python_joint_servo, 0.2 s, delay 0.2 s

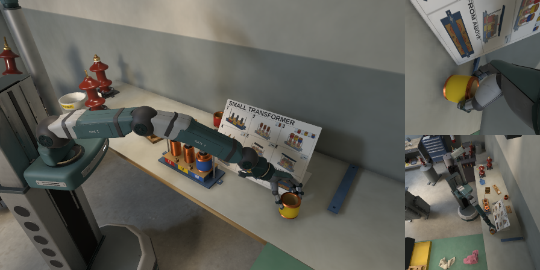R joints 0 74 44 11 -53, 890 -12 72, 39 -48 -79, 77 64 0, 63, tips 17 8 124, 21 86 125, 4 86 125. Torso joints 598. Base. Camera 693 -685 814, -13 81 -57, 99 13 -4
arm.servo_j([-0.007, 1.294, 0.761, 0.197, -0.918])
arm.gripper.move(0.063)
arm.move_thumb(0.017, 0.008, 0.124)
arm.move_index(0.021, 0.086, 0.125)
arm.move_middle(0.004, 0.086, 0.125)
torso.move(0.598)
base.move(0.000, 0.000, 0.000)

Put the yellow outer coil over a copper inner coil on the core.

arm.servo_j([-0.078, 0.991, 1.193, 0.066, -0.916])
arm.gripper.move(0.048)
arm.move_thumb(0.016, 0.027, 0.123)
arm.move_index(0.021, 0.073, 0.124)
arm.move_middle(0.004, 0.079, 0.124)
